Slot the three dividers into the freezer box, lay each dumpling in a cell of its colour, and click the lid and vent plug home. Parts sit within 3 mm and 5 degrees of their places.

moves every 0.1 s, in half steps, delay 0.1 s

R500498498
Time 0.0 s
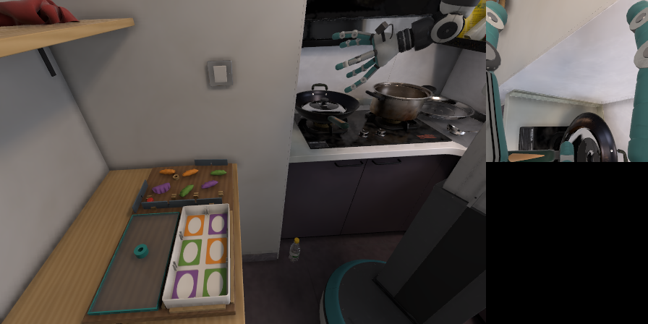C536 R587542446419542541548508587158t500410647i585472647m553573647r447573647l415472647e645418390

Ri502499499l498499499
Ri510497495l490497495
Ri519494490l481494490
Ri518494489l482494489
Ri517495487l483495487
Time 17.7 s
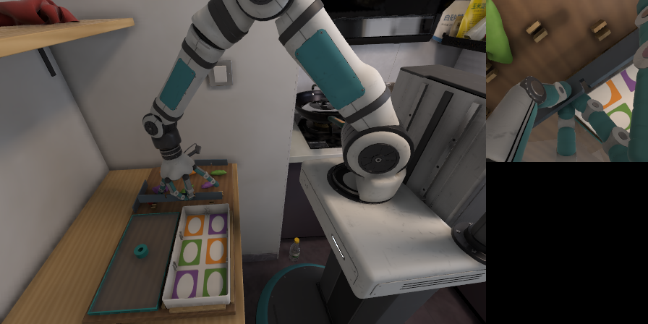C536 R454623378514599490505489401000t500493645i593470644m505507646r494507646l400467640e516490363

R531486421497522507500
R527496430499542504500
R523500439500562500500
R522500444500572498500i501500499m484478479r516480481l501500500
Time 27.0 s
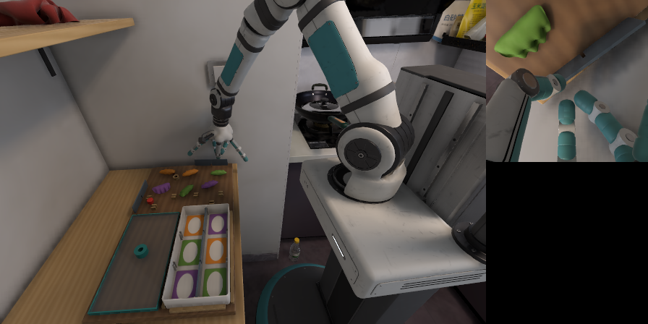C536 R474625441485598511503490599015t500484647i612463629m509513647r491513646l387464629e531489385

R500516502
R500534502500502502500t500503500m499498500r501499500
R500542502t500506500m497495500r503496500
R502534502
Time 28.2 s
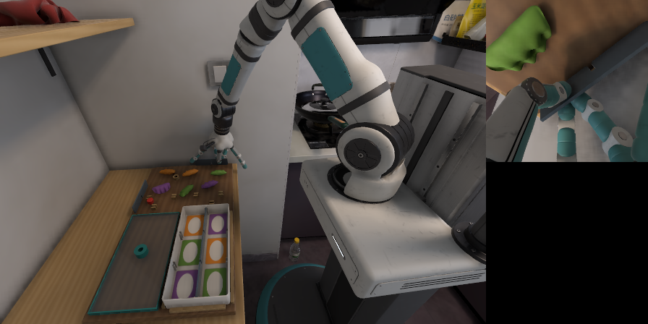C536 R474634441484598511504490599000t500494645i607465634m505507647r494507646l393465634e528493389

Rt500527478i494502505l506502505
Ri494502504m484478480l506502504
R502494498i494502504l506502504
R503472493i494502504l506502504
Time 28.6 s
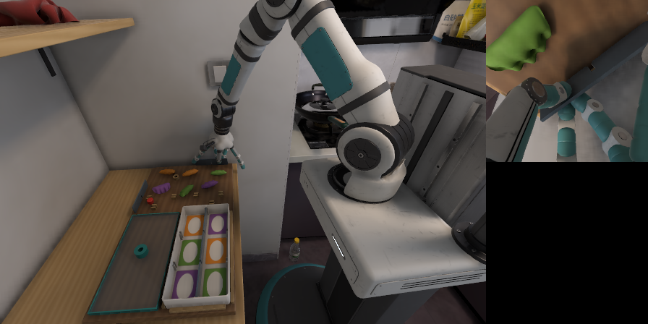C536 R474634441484598511504490599000t500494645i600467639m505507647r494507646l400468639e528493388

R502448483i494502504l507502504
R505436458i494502503l507502504
R505440433500498498500
R506454410i497501501l505502502
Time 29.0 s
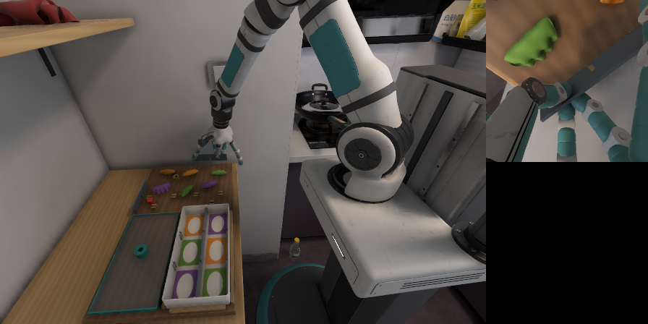C536 R474622433485598511504490599000t500494645i593470643m505507647r494507646l407470644e533485380

R505472398i496502502
R505486390498498498500
R507496388
R507500388498498498500
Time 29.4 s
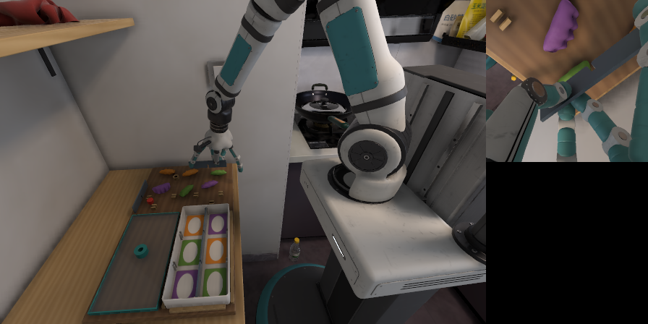C536 R475619411486598510503490599000t500494645i589471645m505507647r494507646l411471645e538479367

R507500386498498498500
R507500386
R507500388498498498500
R507500388m485479481r516478480
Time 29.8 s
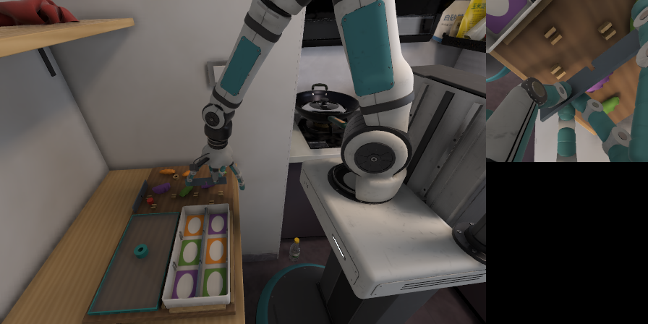C536 R477619386487599510501491600000t500494645i589471645m505507647r494507646l411471645e541475357

R507500388496498499500
R505500388
R505500388496496499500
R505500386
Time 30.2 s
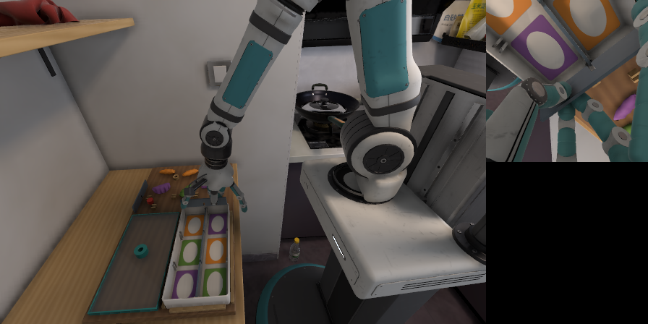C536 R478619362487599508500492600000t500494645i589471645m505507647r494507646l411471645e544474349

R505500386
R507502388498498498500
R505500390
R504500401496498499500
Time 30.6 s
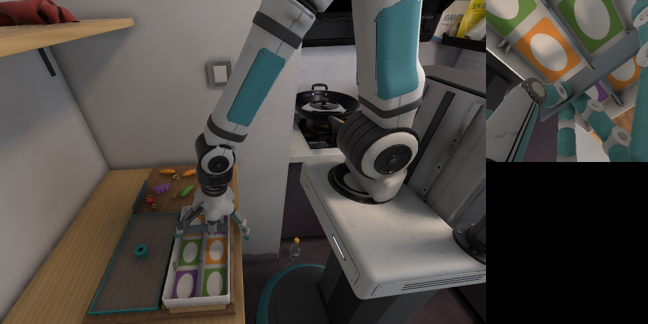C536 R479619338488599508498492600000t500494645i589471645m505507647r494507646l411471645e545474342

R504500417
R503500452
hold
hold
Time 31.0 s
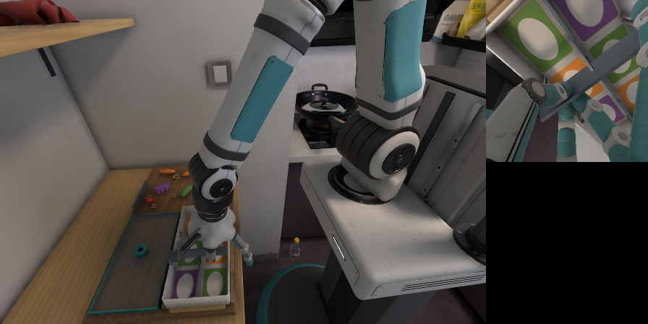C536 R480619326488599506498493600000t500494645i589471645m505507647r494507646l411471645e544474339

hold
hold
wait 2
R499498504t500528477m485480482r516478479
hold
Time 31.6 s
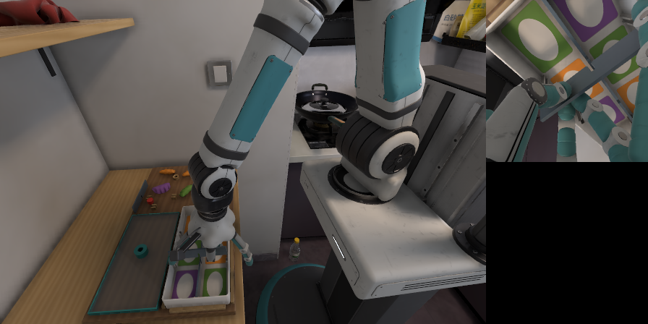C536 R480619326488599506498494600000t500494645i589471645m505507647r494507646l411471645e544474339

hold
hold
R503504503497502497500
R503508505497502495500
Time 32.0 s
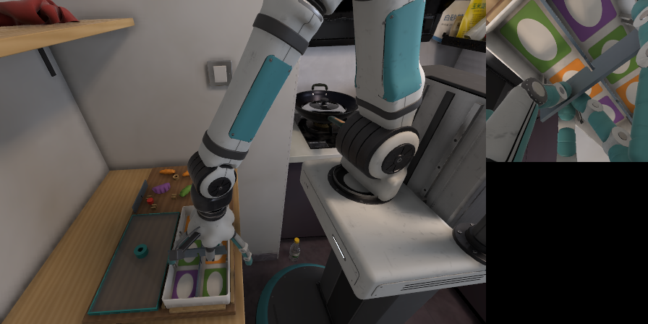C536 R480620327489599505498495600000t500494645i589471645m505507647r494507646l411471645e543474339

R501512506
R501514504
R500514502
R498512502
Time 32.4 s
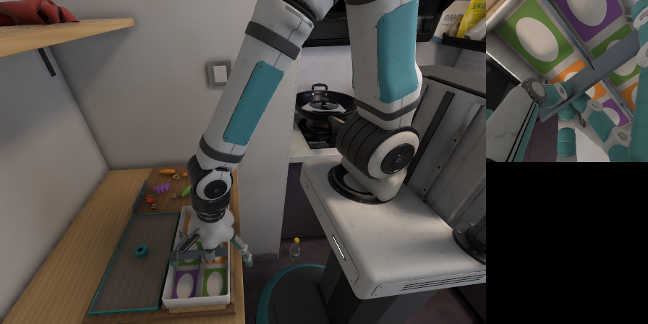C536 R480623327491599505498495600000t500494645i589471645m505507647r494507646l411471645e540476339

R500512502498500502500
R502512502
R503514503499500504500
R505516503499500506500
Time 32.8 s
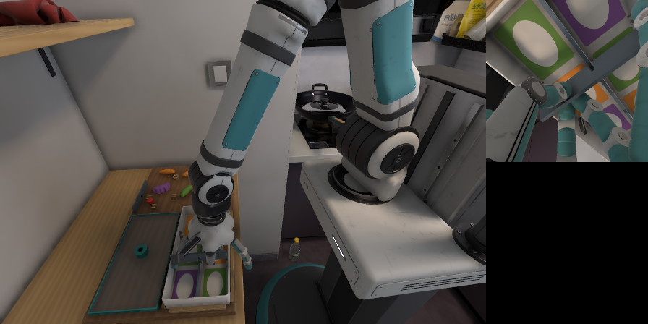C536 R479626327489599504498496600000t500494645i589471645m505507647r494507646l411471645e537476338

R505520503499500506500
R502520502499500506500
R502522502m485481483
R502522502
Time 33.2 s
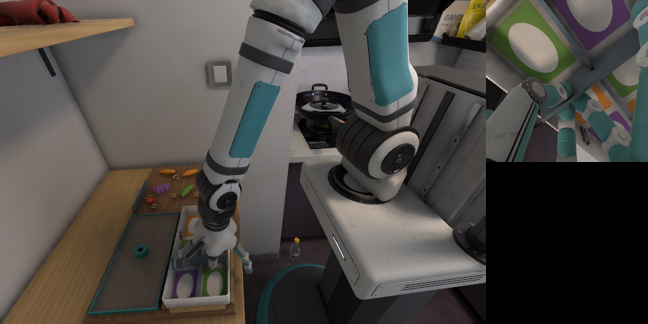C536 R480631327485599504499496600000t500494645i589471645m505507647r494507646l411471645e534478337

R502518502
R501510504
R501504504
hold
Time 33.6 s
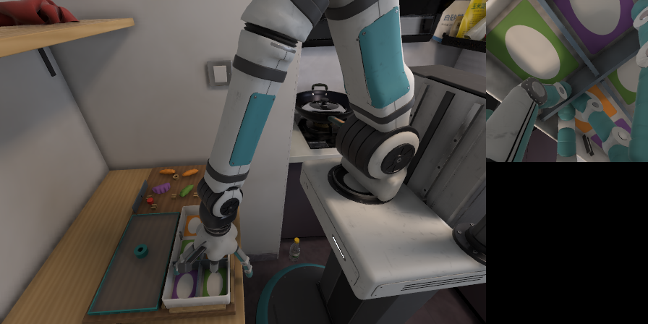C536 R480633327485599504499496600000t500494645i589471645m505507647r494507646l411471645e531479336

hold
R502500502t500522483m489485488r512482485
Rt500508495m496495497r505494496
Rt500499500m500501500r500501500
hold
Rt500500499m500500499r500500499
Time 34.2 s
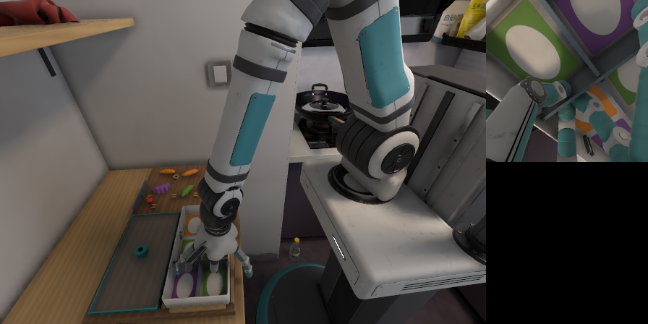C536 R480633327485599504499496600004t500492646i589471645m507509648r494509647l411471645e531479336

Rt500500499m500500499r500500499
Rt500497499i502499499m501502499r499502499l498499499
Rt500495500m502503500r498502500
Rr499501500
Ri510497495l491497495
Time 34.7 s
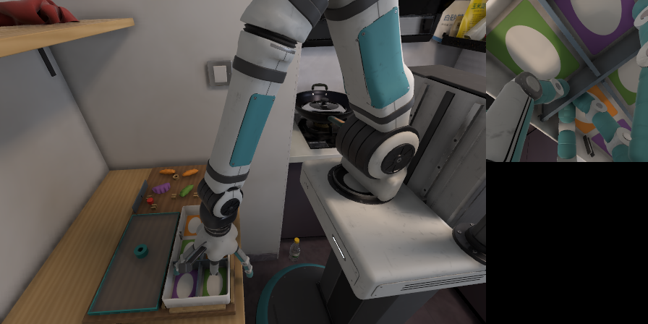C536 R480634327485599504499496600011t500488645i590471645m508511647r492511646l410471644e531479336

Rt500499501i513496492l485495491
Rt500499501i513496492r499501501l486496491
Rt500499501i511496491l490497493
Ri507498494l493498495
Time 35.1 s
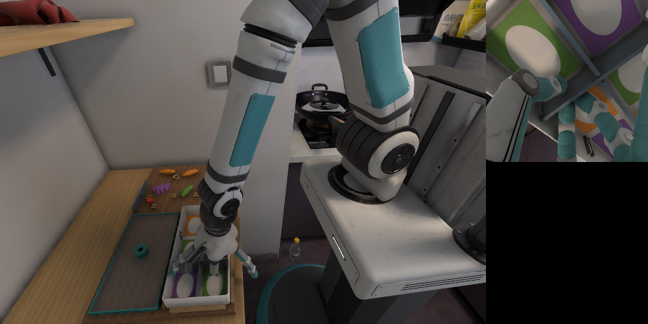C536 R480634327485599504499496600013t500486646i601467639m509512647r492511646l396466636e531479336

Ri506498495l495498496
R501494504i505499496l496499497
R497476507500504500500i504499496l498499498
R491456514498508498500t500499500i504499497r500501500
